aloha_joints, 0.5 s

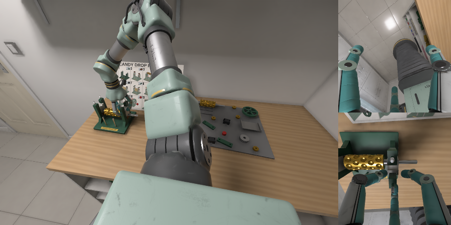R joints -27 127 -14 99 -72 56 17, 374 -557 124, -2 -4 -100, -86 51 0, 35, tips 0 -27 147, 22 12 147, -21 12 146. L joints 129 10 -94 75 -99 128 -68, 453 11 433, 0 0 -100, 0 -100 0, 142, tips 0 82 147, 71 -41 147, -71 -41 147. Torso joints 401. Base. Head -80 42. Camera 41 -86 582, 13 -73 -67, -98 -18 0
[2.251, 0.182, -1.635, 1.317, -1.735, 2.242, -1.189, 1.00, 0.000, 0.082, 0.147, 0.071, -0.041, 0.147, -0.071, -0.041, 0.147, -0.464, 2.208, -0.248, 1.728, -1.257, 0.973, 0.295, 0.25, 0.000, -0.027, 0.147, 0.022, 0.012, 0.147, -0.021, 0.012, 0.146, 0.401, 0.000, 0.000, 0.000, -1.394, 0.734]

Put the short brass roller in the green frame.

[2.251, 0.180, -1.636, 1.314, -1.736, 2.243, -1.190, 1.00, 0.000, 0.082, 0.147, 0.071, -0.041, 0.147, -0.071, -0.041, 0.147, -0.328, 2.271, -0.280, 1.706, -1.207, 1.125, 0.174, 0.26, 0.000, -0.027, 0.147, 0.023, 0.013, 0.147, -0.023, 0.013, 0.147, 0.401, 0.000, 0.000, 0.000, -1.392, 0.734]
